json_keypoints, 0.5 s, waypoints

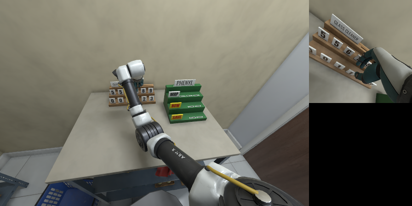R 685 -223 112, -1 1 -100, 94 -33 -1, 18, tips 15 30 125, 24 63 125, 7 63 126, -10 40 66, -22 39 59. Base. Head -28 35. Camera 121 -44 513, 66 -38 -65, -47 -88 5
{"arm": {"points": [685.9, -224.2, 231.7, 667.4, -217.2, 111.9, 703.0, -229.6, 111.6], "thumb": [15.0, 30.3, 124.7], "index": [24.1, 63.1, 125.3], "middle": [6.6, 63.1, 125.7], "ring": [-9.9, 40.3, 66.0], "little": [-21.6, 39.5, 59.3]}, "base": [0.0, 0.0, 0.000], "head": [-0.492, 0.615]}

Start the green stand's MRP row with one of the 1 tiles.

{"arm": {"points": [685.0, -223.0, 204.9, 666.1, -216.6, 85.0, 702.0, -229.2, 84.7], "thumb": [15.1, 29.8, 124.7], "index": [24.0, 62.8, 126.0], "ring": [-10.0, 40.1, 65.2], "little": [-21.7, 39.6, 58.9]}, "base": [-0.2, 0.0, 0.000]}
